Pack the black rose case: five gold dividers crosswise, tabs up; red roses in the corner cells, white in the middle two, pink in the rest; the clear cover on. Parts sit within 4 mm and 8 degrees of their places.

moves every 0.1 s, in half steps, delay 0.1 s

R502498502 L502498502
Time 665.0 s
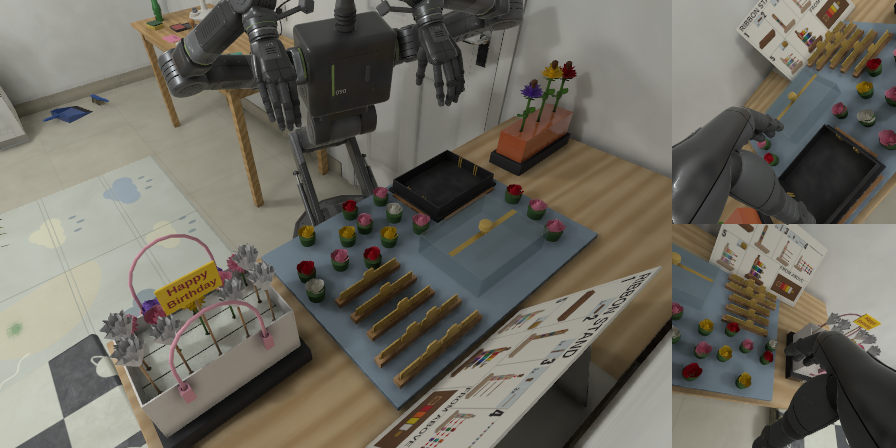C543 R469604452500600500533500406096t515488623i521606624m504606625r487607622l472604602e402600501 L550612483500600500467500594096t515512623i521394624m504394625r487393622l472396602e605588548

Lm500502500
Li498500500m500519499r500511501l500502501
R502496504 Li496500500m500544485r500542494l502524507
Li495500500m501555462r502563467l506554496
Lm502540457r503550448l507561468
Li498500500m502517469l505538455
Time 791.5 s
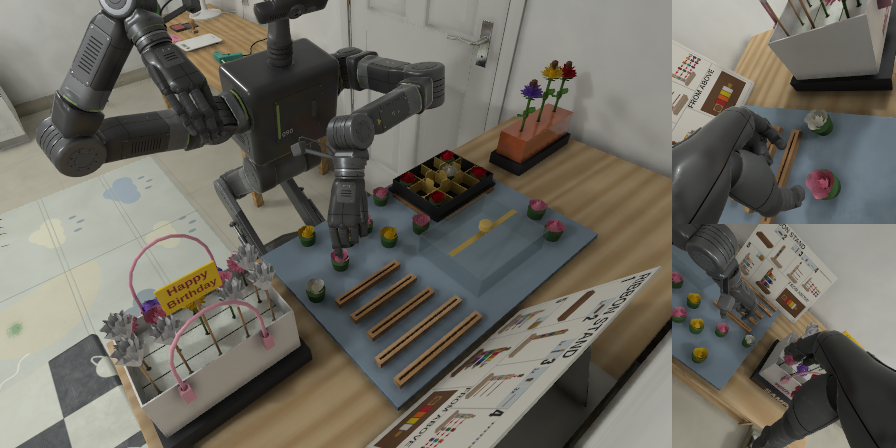C543 R432594426500600500570500428096t515488623i521606624m504606625r487607622l472604602e366603428 L492654401500600501512499599030t515484624i515422625m506457574r490460566l479461559e544611488

L446506443
L467512463
L482514480
L495508494
hold
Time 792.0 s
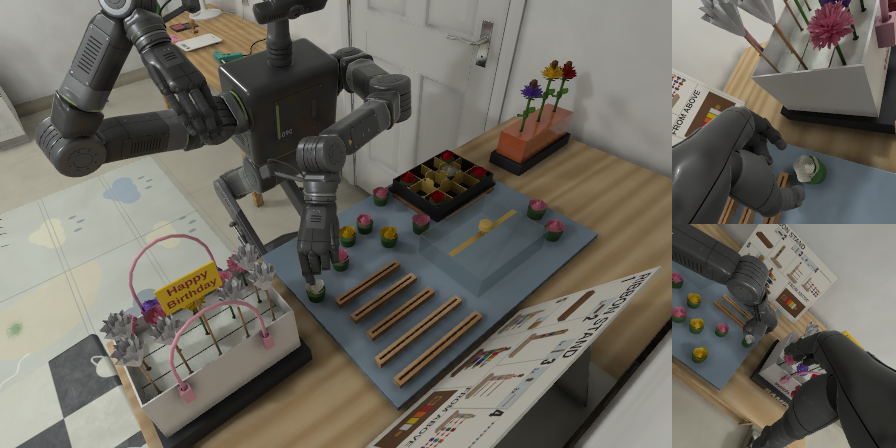C543 R432594426500600500570500428096t515488623i521606624m504606625r487607622l472604602e366603428 L480657388500600500512500599030t515484624i515422625m506457574r490460566l479461559e526614479

hold
hold
hold
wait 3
L500508502
L498520502
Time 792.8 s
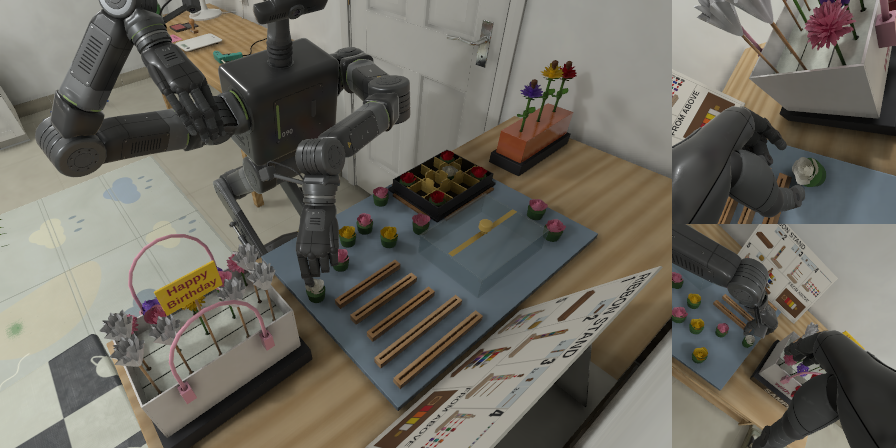C543 R432594426500600500570500428096t515488623i521606624m504606625r487607622l472604602e366603428 L480657388500600500512500599030t515484624i515422625m506457574r490460566l479461559e525614479

L498532502
L498536502t500496500i500502500
L500532502t500494500i500505500
L500522502
Lt500495500i500505500
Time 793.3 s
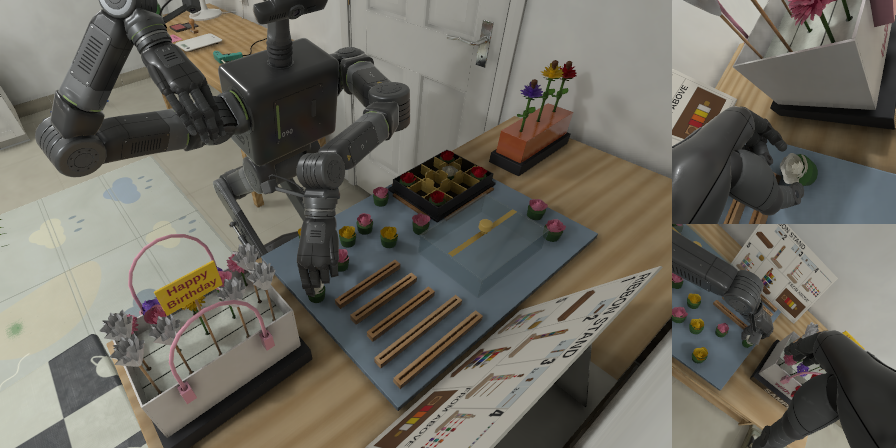C543 R432594426500600500570500428096t515488623i521606624m504606625r487607622l472604602e366603428 L480666387500600500512500599023t515479624i515426625m506457574r490460566l479461559e525619479

Lt500496500i500504500
L500498504t500496500i500504500
Lt500496500i500504500
Lt500495500i500504500
Lt500497499i500502499
Li501503499m500500498r500500498l500500499
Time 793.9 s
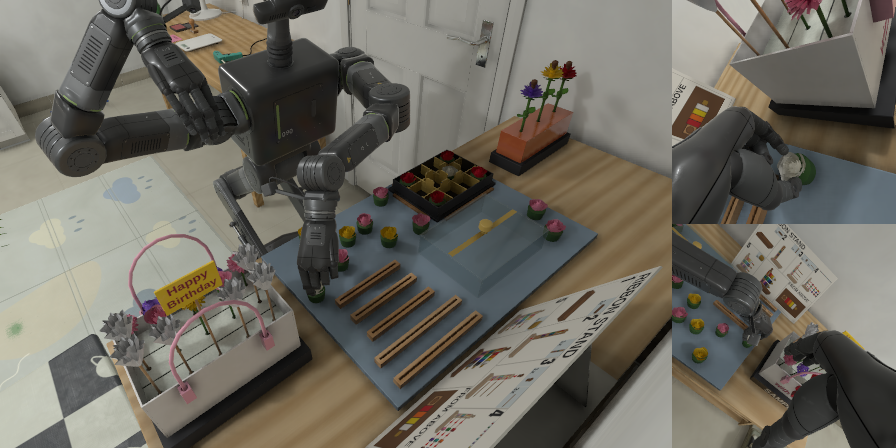C543 R432594426500600500570500428096t515488623i521606624m504606625r487607622l472604602e366603428 L480666387500600500512500599016t515475625i515430625m507457574r490460566l479461559e525619479

Lm500500497r500500497l500500498
Lt500496500i500505500m500500497l500500497
L502488502i500504500m500500497r500499498
L502474502
L502452504e494470502
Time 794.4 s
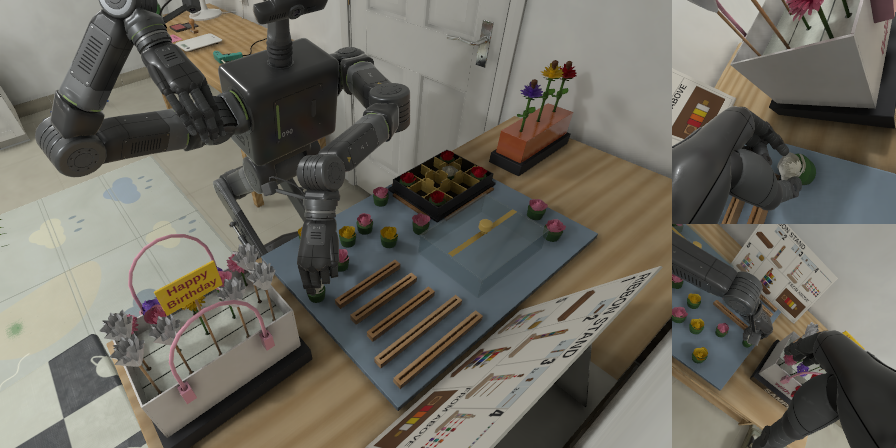C543 R432594426500600500570500428096t515488623i521606624m504606625r487607622l472604602e366603428 L480665387500600500512500599015t515474625i515431626m507457570r490459562l478461556e525619479

L503428508
L518420524
L536428545
L557452565
L572474580e600478552
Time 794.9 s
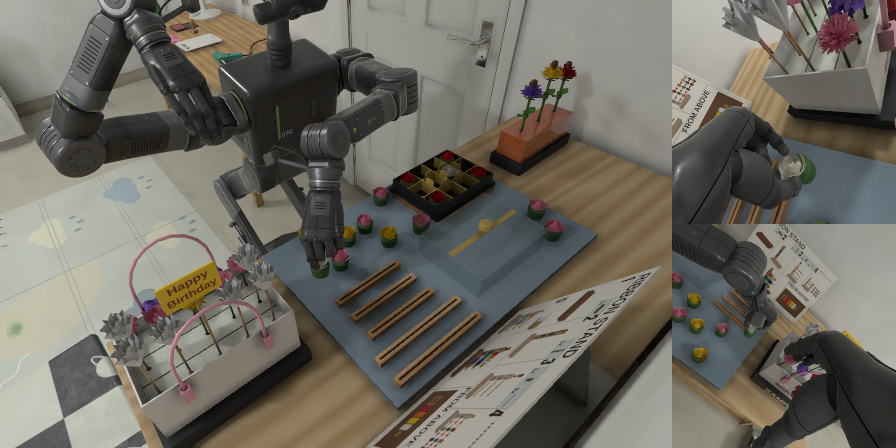C543 R432594426500600500570500428096t515488623i521606624m504606625r487607622l472604602e366603427 L486649394500600499512501599015t515474625i515431626m507457569r490459562l478461556e535609484

L579492589
L581498593t501495499i501505499r500500499
L581500593
L581500593e588502579
L581500593e581502585
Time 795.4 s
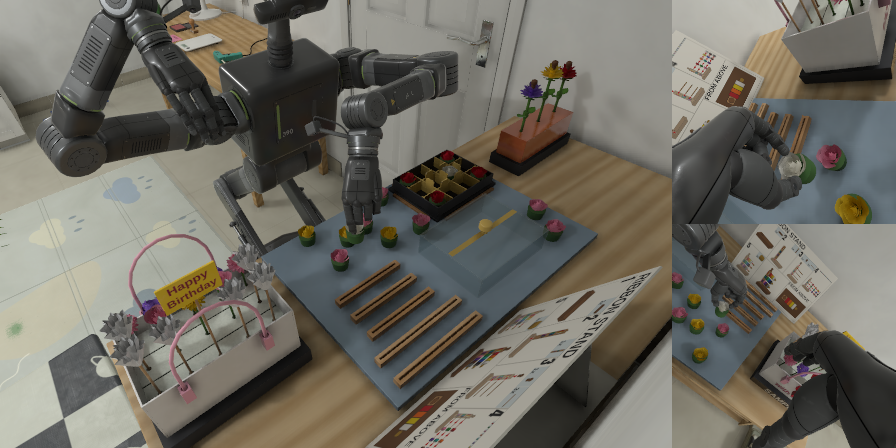C543 R432594426500600500570500428096t515488623i521606624m504606625r487607622l472604602e366603428 L506648416500600499512501599014t515474625i516431625m507457569r490459562l478461556e560608501

L581498593e575502590
L581500593e569510594
L583498593e562512599
L581500593e554510603
L581498593
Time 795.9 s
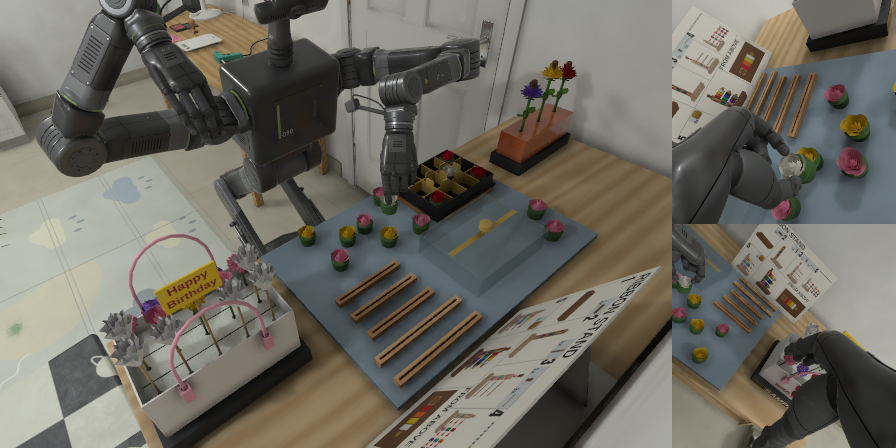C543 R432594426500600500570500428096t515488623i521606624m504606625r487607622l472604602e365603428 L526648438500600499512501599014t515474625i516432625m507457569r490459561l478461556e577610525

L581500591
L583498591
L581500591
L577498591
L570498582e507514607
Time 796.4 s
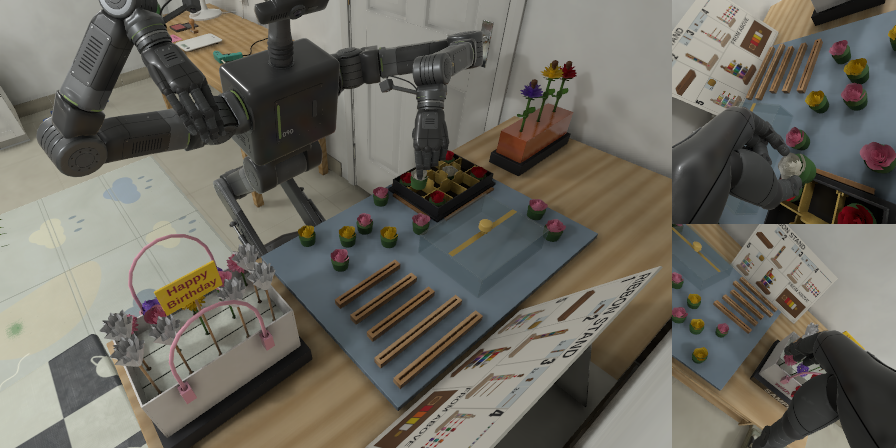C543 R432594426500600500570500428096t515488623i521606624m504606625r487607622l472604602e365603428 L546648460500600499512501599014t515473625i516432625m507457569r490459561l478461556e584616553

L561500569
L546502552
L529506534
L516506519
hold
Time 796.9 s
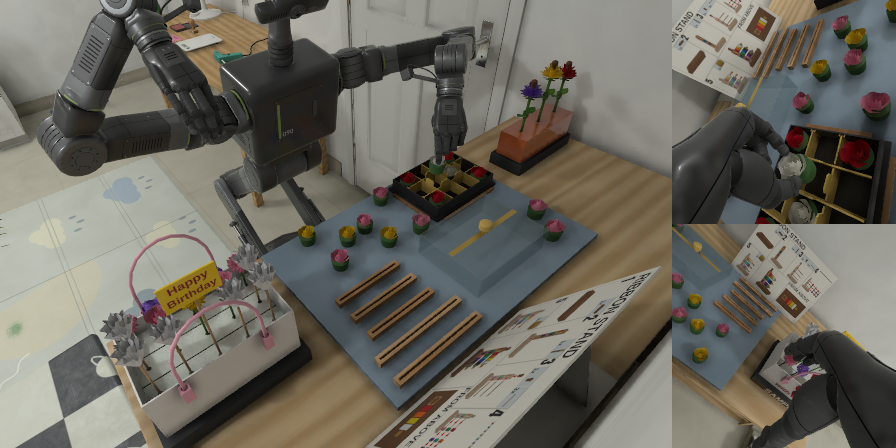C543 R432594427500600500570500428096t515488623i521606624m504606625r487607622l472604602e365603428 L556649471500600500512500599014t515473625i516432625m507457569r490459561l478461556e584618568

hold
hold
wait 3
L498498500
hold
hold
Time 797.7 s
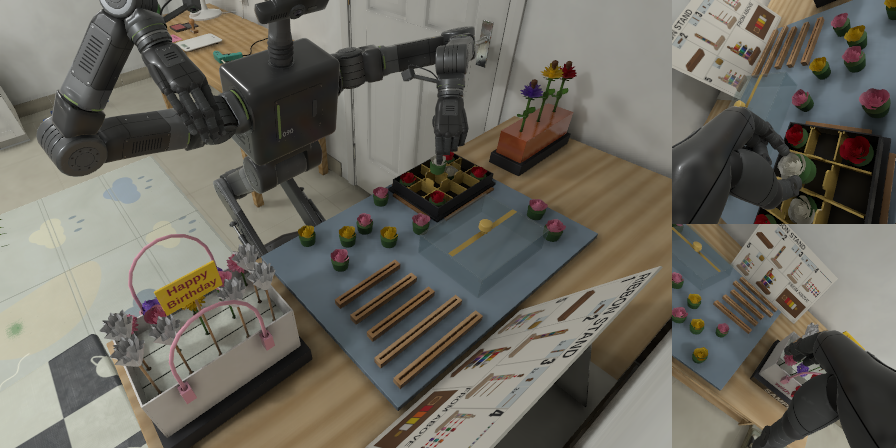C543 R432594426500600500570500428096t515488623i521606624m504606625r487607622l472604602e365603428 L556649471500600500512500599014t515473625i516432625m507457569r490459561l478461556e584618568

hold
L502510502
L502524502
L504540502
L502548502
L502550500
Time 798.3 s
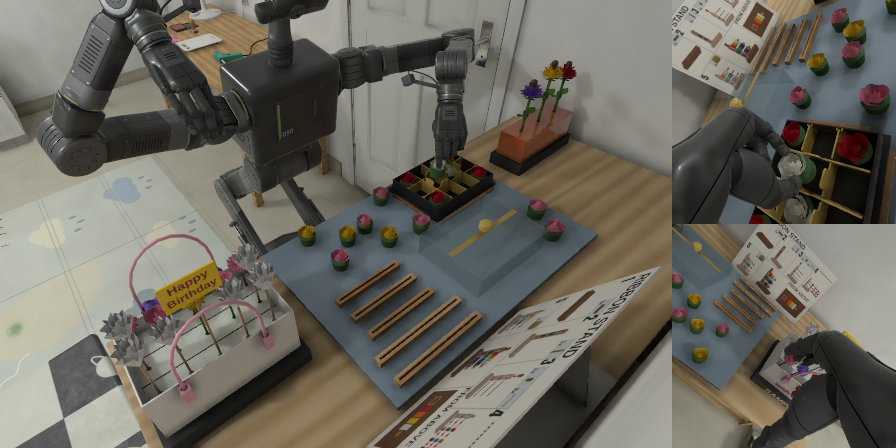C543 R432594426500600500570500428096t515488623i521606624m504606625r487607622l472604602e365603428 L556654471500600500512500599014t515473625i516432625m507457569r490459561l478461556e584620568

L500542500
L500530502
L498520502t501497499i500503499
L500510502t500499500i500501500
L500504502t500501500i500499500
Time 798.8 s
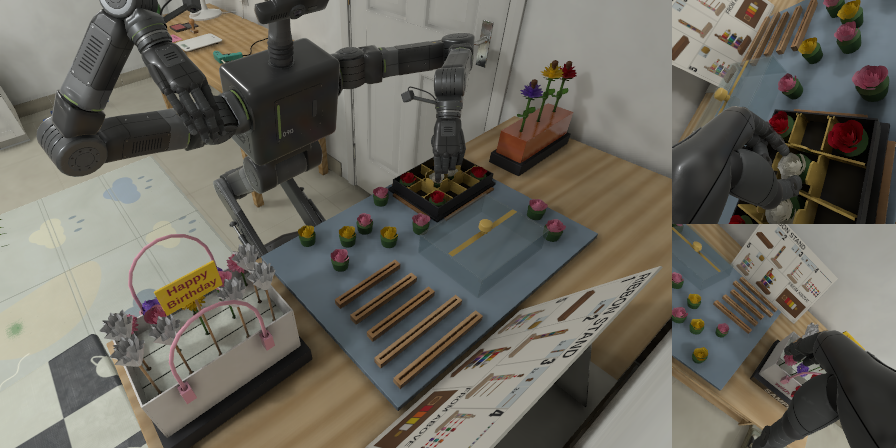C543 R432594426500600500570500428096t515488623i521606624m504606625r487607622l472604602e365603428 L557664471500600500512500599014t516474625i516432625m507457569r490459561l478461556e584624569

Li500499500
Lt500502500i500498500
Lt500503500i500497500
Lt500507500i500494500m500500501r500500501l500500501
Lm500500503r500500502l500500502
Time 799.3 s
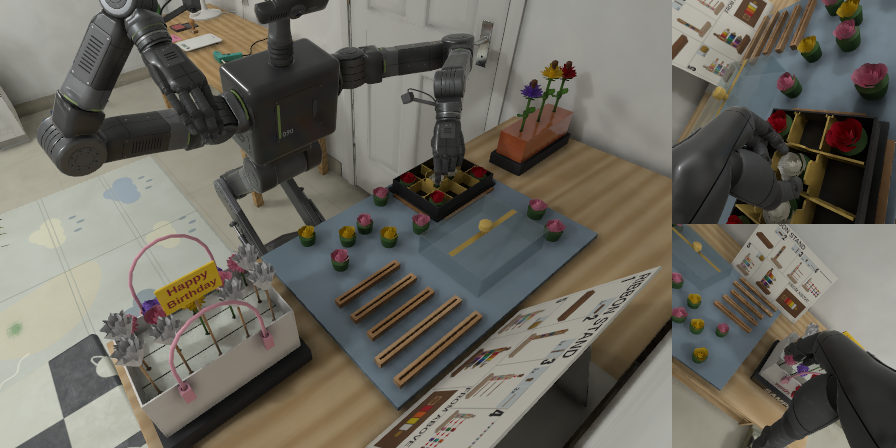C543 R432594426500600500570500428096t515488623i521606624m504606625r487607622l472604602e365603428 L557664471500600500512500599019t515476625i516428625m507457569r490459561l478461556e584624569

Li500498500m500500504
Lr500500502l500500502
Lr500500502
Lm500500501l501500501
Ll501500501
Lr500501501
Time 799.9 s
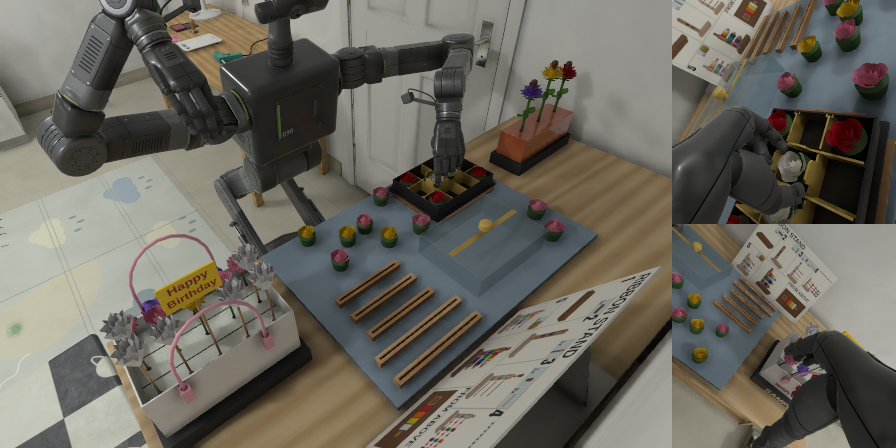C543 R432594426500600500570500428096t515488623i521606624m504606625r487607622l472604602e365603428 L557664471500600500512500599025t515482625i516425625m507457574r490460566l479461559e584624569

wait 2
L500484500
L500468500e500482500
L498456500
L490456499
L468466495
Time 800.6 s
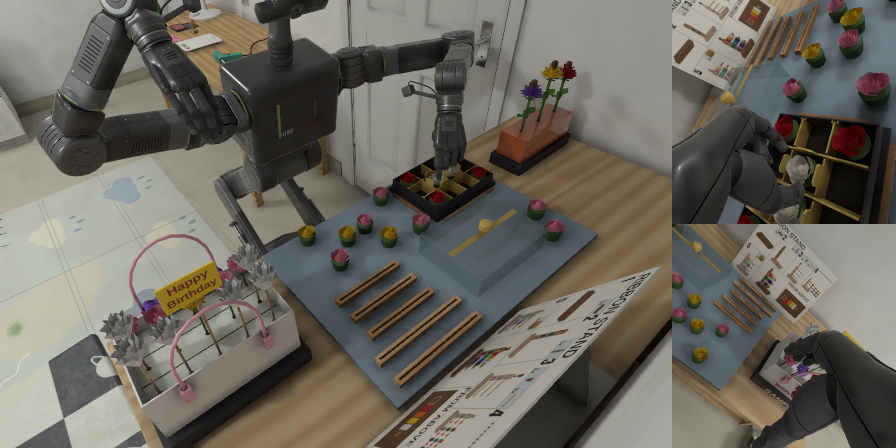C543 R432593426500600500570500428096t515488623i521606624m504606625r487607622l472604602e365603428 L556657471500600500512500599025t515482625i516425625m507457574r490460566l479461559e584621569

L445476489t499502500i499497500
L417486481
L400492476t500502500
L390496475i500499500e499476418
L392500475e493474411
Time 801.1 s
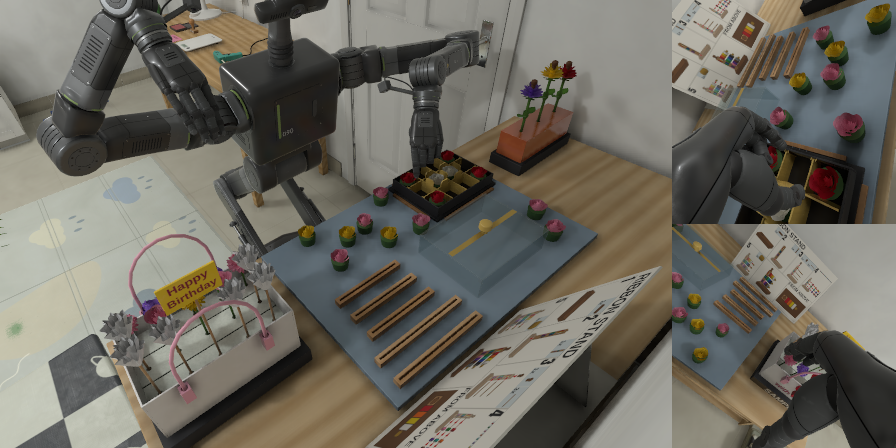C543 R432594426500600500570500428096t515488623i521606624m504606625r487607622l472604602e365603428 L536654466500600500512500599029t515484625i515422625m507457574r490460566l479461559e585617554

L407504478
L425508484
L453512490
L472514498
L490510501
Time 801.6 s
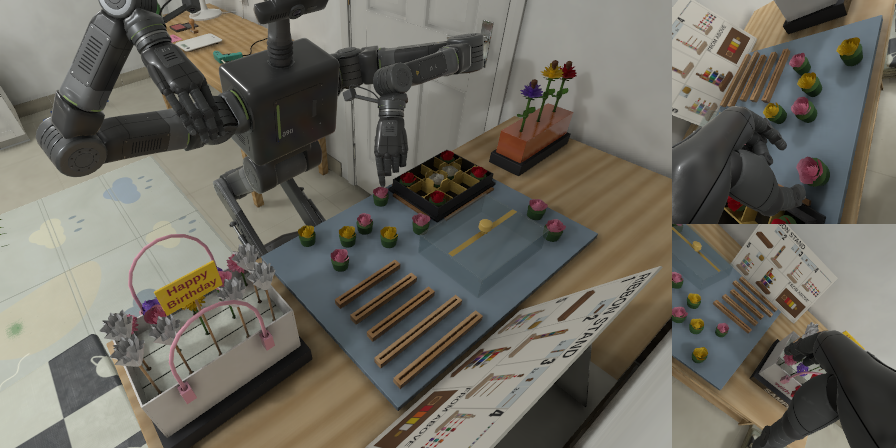C543 R432594426500600500570500428096t515488623i521606624m504606625r487607622l472604602e365603428 L520656462500600500512500599029t515484625i515422625m507457574r490460566l479461559e582614540

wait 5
L502498502
hold
hold
hold
L502508504
L500520504
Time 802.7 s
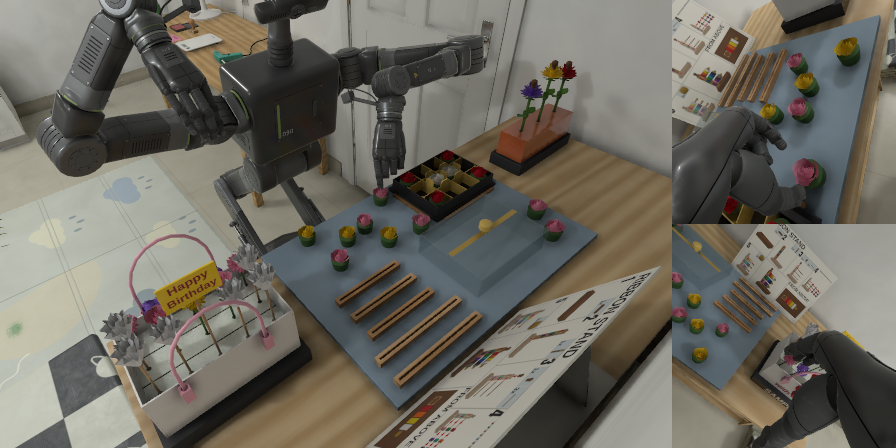C543 R432594426500600500570500428096t515488623i521606624m504606625r487607622l472604602e365603428 L519657462500600500512500599029t515484625i515422625m507457574r490460566l479461559e582615539

L500534504
L500538502t500496500i500503500
L500534502t500494500i500505500
L500522502i500505500
Lt500495500i500505500
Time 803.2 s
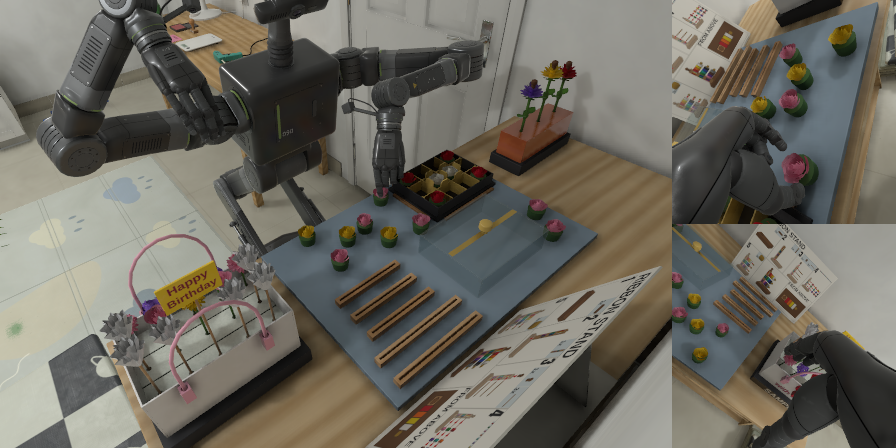C543 R432594426500600500570500428096t515488623i521606624m504606625r487607622l472604602e365603428 L519665463500600500512500599023t515480625i515426625m507457574r490460566l479461559e583620539

Lt500495500i500505500
Lt500495500i500505500
Lt500498500i500503500
Lt500496499i501504499m500500499r500500499l500500499
Lm500500498r500499498l500500498
Lt500494499i501505499m500500497r500500497
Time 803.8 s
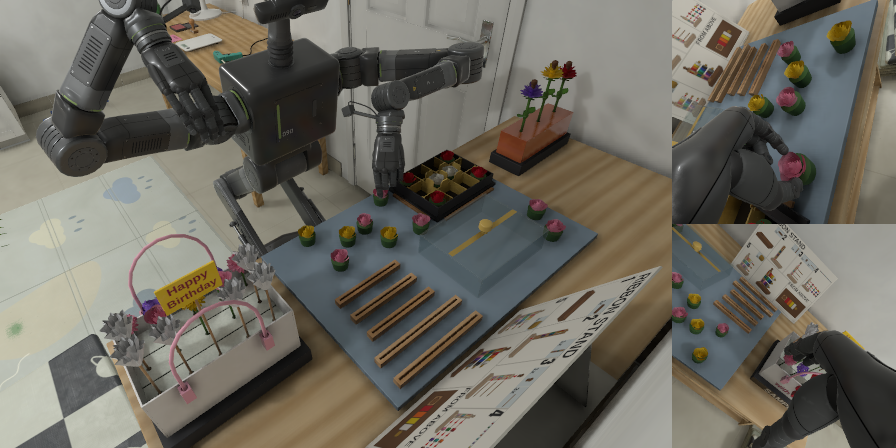C543 R432594426500600500570500428096t515488623i521606624m504606625r487607622l472604602e365603428 L519666463500600500512500599017t515476625i515430625m507457573r490460565l479461559e583620539

Li500505499m500500497r500500497l500500498
Lr500499498
L500490502l500499499
L500474502
L504452502e498466506
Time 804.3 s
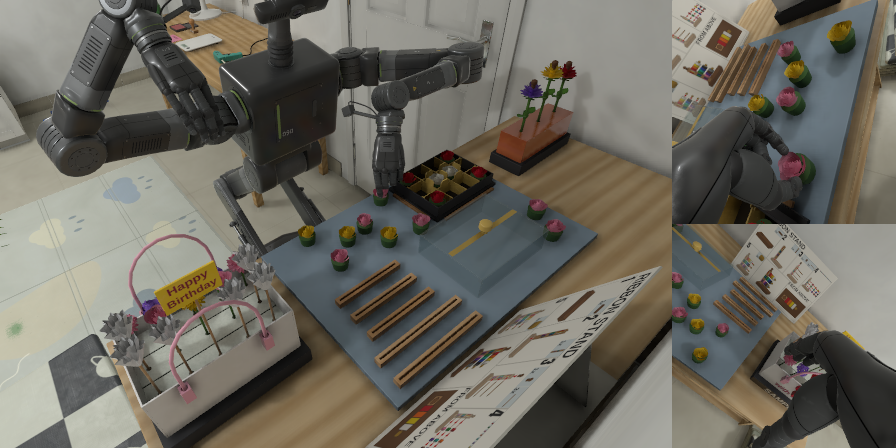C543 R432594426500600500570500428096t515488623i521606624m504606625r487607622l472604602e365603428 L519665463500600500512500599016t515475625i515430625m507457570r490459562l478460556e583619539

L508428505
L528422506
L555432509
L587454513
L607476517
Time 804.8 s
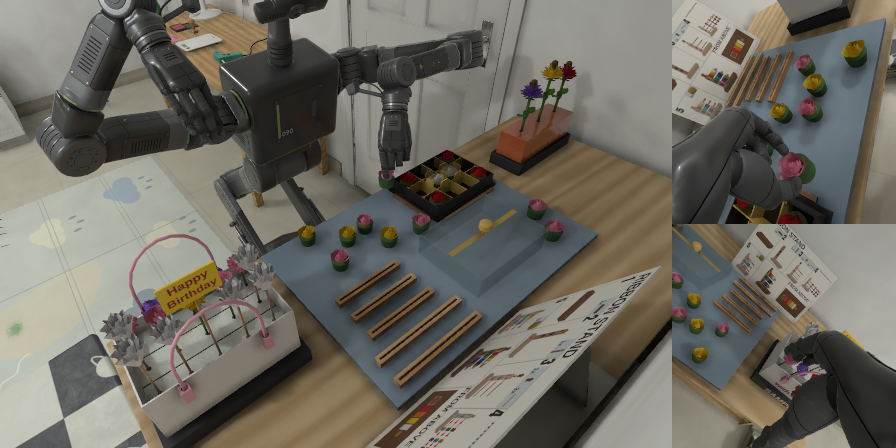C543 R432594426500600500570500428096t515488623i521606624m504606625r487607622l472604602e365603428 L525651463500600500512500599015t515474625i515431625m507457570r490459562l478460556e583612544

L619492518
L621498518
L621500516e501518562
L617500516e498512548
L607500515e497508536
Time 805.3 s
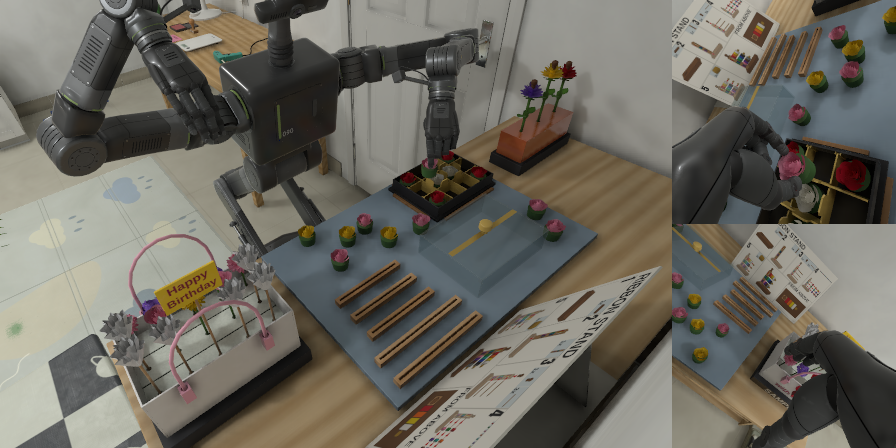C543 R432594426500600500570500428096t515488623i521606624m504606625r487607622l472604602e365603428 L553648467500600500512500599015t515474625i515431625m507457570r490459562l478460556e585617562

L591500513
L569502512
L544508508
L524508504
hold
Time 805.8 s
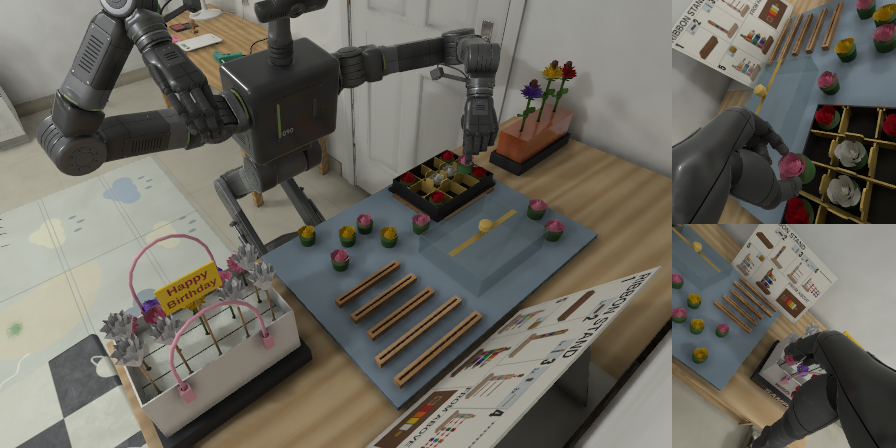C543 R432594426500600500570500428096t515488623i521606624m504606625r487607622l472604602e365603428 L574649469500600500513500599015t515474625i515431625m507457570r490459562l478460556e584620568

L502498502
hold
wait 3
L498498500
hold
hold
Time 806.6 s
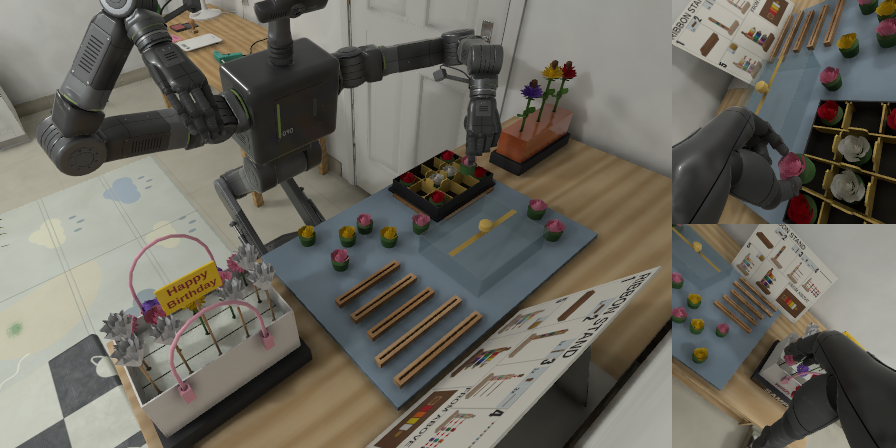C543 R432594426500600500570500428096t515488623i521606624m504606625r487607622l472604602e365603428 L574650469500600500512500599015t515474625i515431625m507457570r490459562l478460556e584620568

hold
L500508502
L500520502
L500538502
L500548502
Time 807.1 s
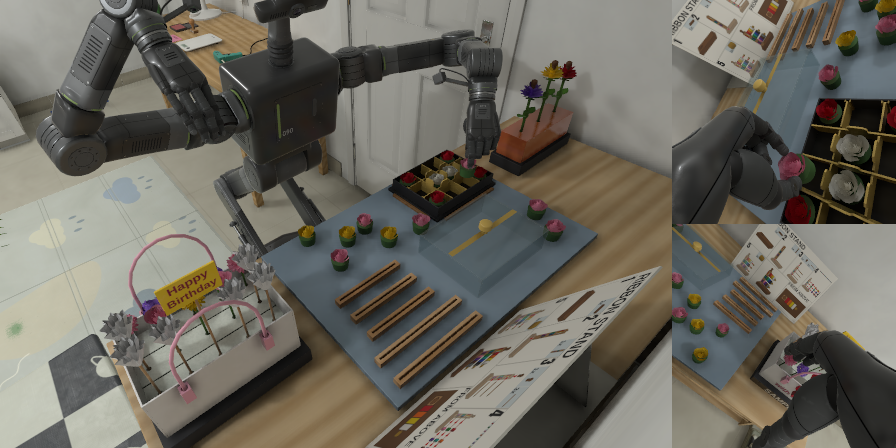C543 R432594426500600500570500428096t515488623i521606624m504606625r487607622l472604602e365603428 L574654469500600500512500599015t515474625i515431625m507457570r490459562l478460556e584621569

L500548502
L500540502
L500530500
L500520500t501497499i500503500m500500499
L498510502t500499500i500501500m500500499
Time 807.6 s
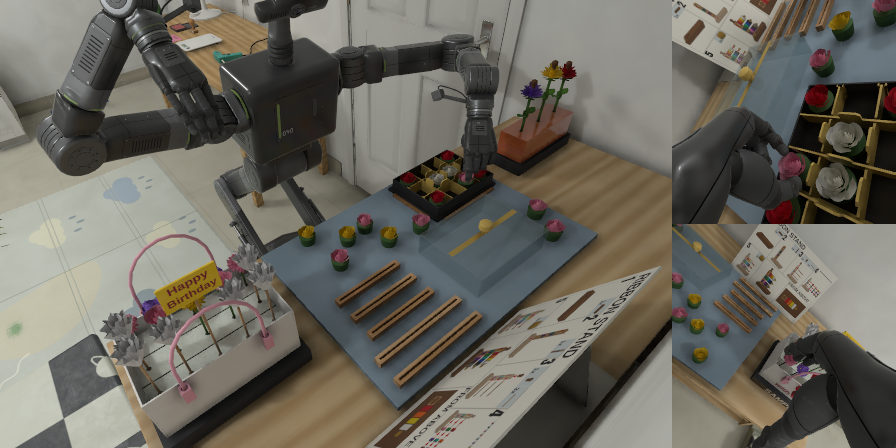C543 R432594426500600500570500428096t515488623i521606624m504606625r487607622l472604602e365603428 L575663469500600500512500599015t515474625i515431625m507457570r490459562l478460556e584625570

Lt500501500i500499500m500500501
Lt500502500i500499500m500500501
L500498502t500502500i500498500
Lt500503500i500497500
Lt500506500i500494500m500500501r500500501l500500501
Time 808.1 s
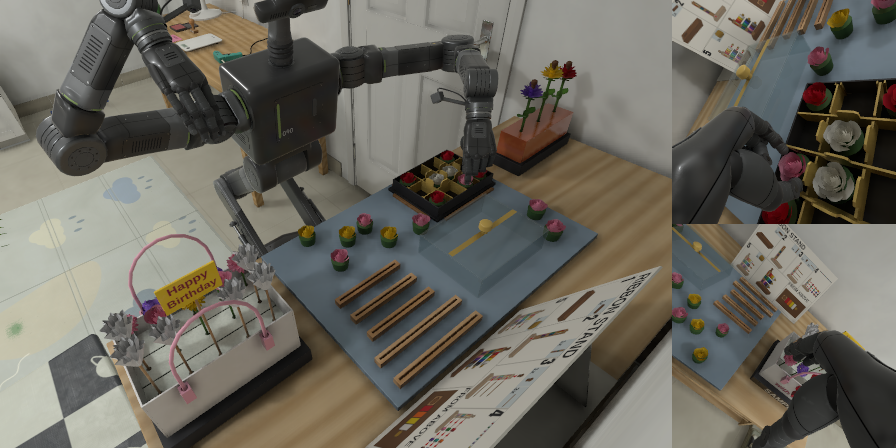C543 R432594426500600500570500428096t515488623i521606624m504606625r487607622l472604602e365603428 L574664469500600500512500599018t515476625i515429625m507457570r490459562l478460556e584625570

Li500497500m500500502r500500502
Lm500500503r500501503l500500502
Lr500500502
Lm499500502r500500502
Lr500500501l501501501
Lr500501501
hold
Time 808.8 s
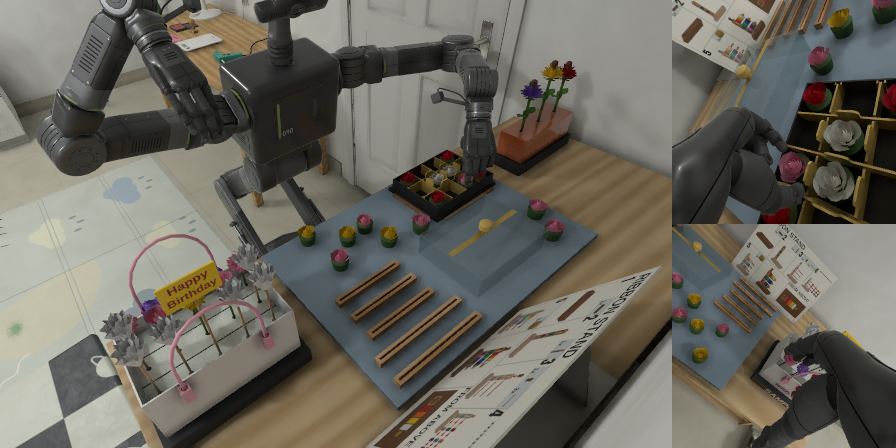C543 R432594426500600500570500428096t515488623i521606624m504606625r487607622l472604602e365603428 L574664469500600500512500599026t515482625i515425626m506457574r490460566l479461559e584625570

hold
L500484500
L500470500
L498458500
L494458498
L481464482e502478476
L465474465t500502500i500498500
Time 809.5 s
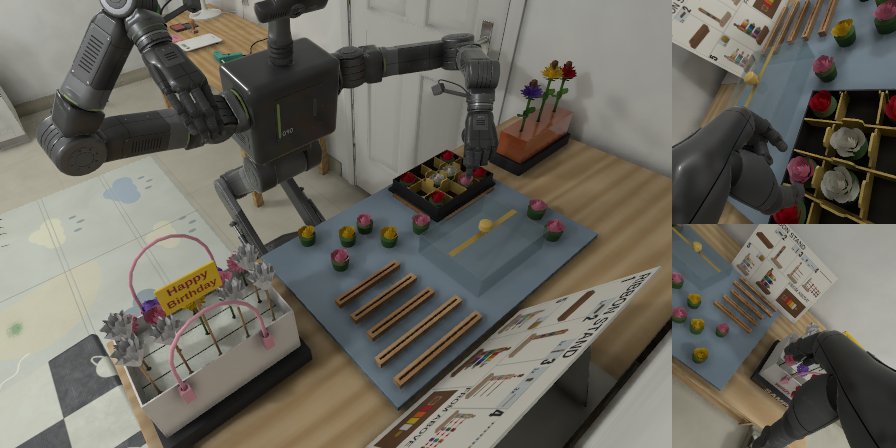C543 R432594426500600500570500428096t515488623i521606624m504606625r487607622l472604602e365603428 L574656469500600500512500599026t515482625i515425626m506457574r490460566l479461559e584622568

L444486443i500497500
L430492428t500502500
L422494421
L422496419e494484407
L424498422e488482407
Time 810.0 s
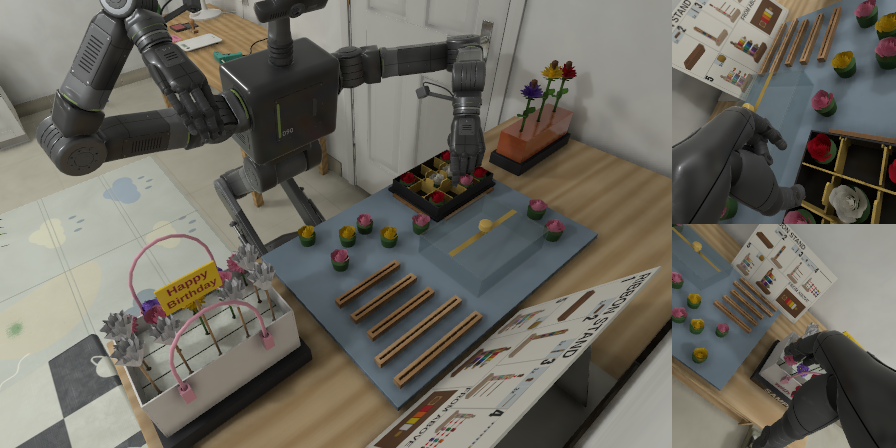C543 R432594426500600500570500428096t515488623i521606624m504606625r487607622l472604602e365603428 L559654453500600500513500599029t515484625i515422626m506457574r490460566l479461559e584618548

L428500428
L437502439
L452508452
L468514469
L483514485
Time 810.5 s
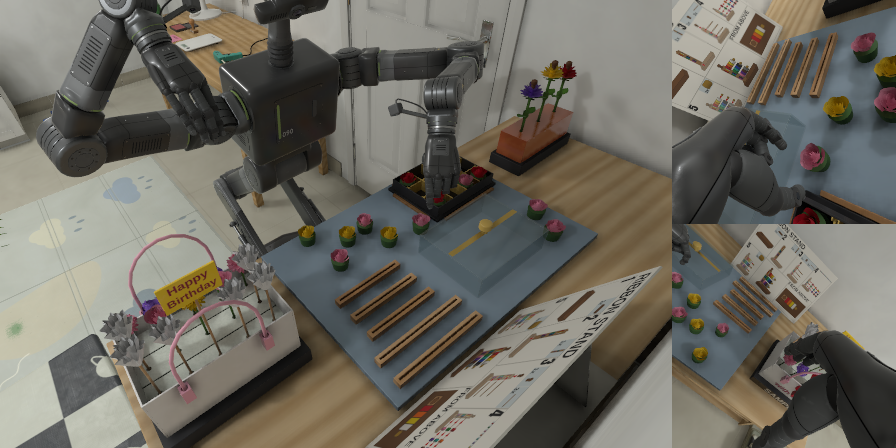C543 R432594426500600500570500428096t515488623i521606624m504606625r487607622l472604602e365603428 L544655438500600500512500599029t515484625i515422626m506457574r490460566l479461559e581617532

L494508496
L500502502
hold
hold
hold
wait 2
